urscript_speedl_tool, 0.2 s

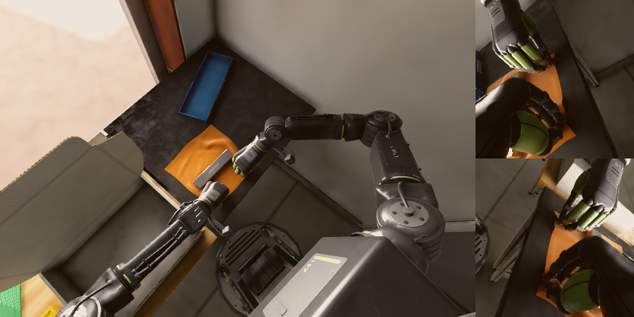R 77 821 242, -1 100 -1, -78 -1 -63, 1, tips 16 41 122, 21 56 124, 4 58 124, -12 55 122, -28 56 109. L -20 821 132, 1 100 1, -51 1 -86, 0, tips 16 -43 121, 20 -58 124, 4 -58 124, -12 -56 122, -28 -58 109. Base. Camera 835, 5 94 33, 100 -5 0

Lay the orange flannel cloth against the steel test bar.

speedl(in_tool([-0.024, 0.003, -0.035, 0.00, 0.00, 0.00]), a=5) # right
rq_move(255) # right
set_thumb([0.000, 0.006, 0.000]) # right
set_index([0.000, -0.002, 0.005]) # right
set_middle([0.000, -0.005, 0.003]) # right
set_ring([0.000, 0.000, 0.000]) # right
set_little([0.000, 0.000, 0.000]) # right
speedl(in_tool([-0.020, -0.007, -0.034, 0.00, 0.00, 0.00]), a=5) # left
rq_move(255) # left
set_thumb([0.000, 0.000, 0.000]) # left
set_index([0.000, 0.007, 0.001]) # left
set_middle([0.000, 0.000, 0.000]) # left
set_ring([0.000, 0.005, 0.000]) # left
set_little([0.000, 0.000, 0.000]) # left
set_base([0.000, 0.000, 0.00])
